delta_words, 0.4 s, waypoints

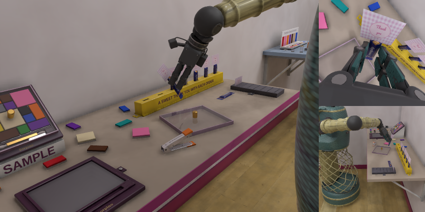R 52 252 920, -39 85 36, 36 -21 91, 26. Base. Camera 388, -2 35 94, 100 5 0

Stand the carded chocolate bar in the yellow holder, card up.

R left 34 up 2 away 64 tipaway 3 cw 13 tipleft 22 close 2 B500500500
